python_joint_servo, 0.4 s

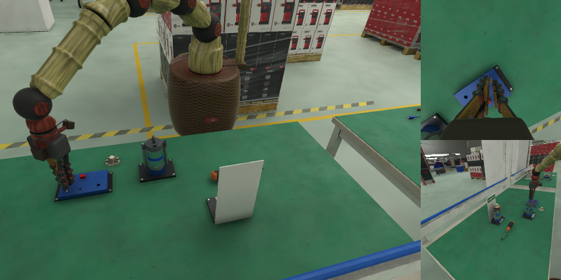R joints 46 53 20 52 0 55 -17, 569 -560 56, 0 0 -100, -48 -88 0, 7. Torso joints 244. Base. Camera 1233 -266 677, -77 20 -60, 22 98 4
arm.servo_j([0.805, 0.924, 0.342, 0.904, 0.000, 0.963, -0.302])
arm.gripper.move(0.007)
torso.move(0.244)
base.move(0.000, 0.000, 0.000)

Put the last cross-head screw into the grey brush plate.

arm.servo_j([0.762, 0.795, 0.364, 1.002, -0.002, 0.974, -0.516])
arm.gripper.move(0.000)
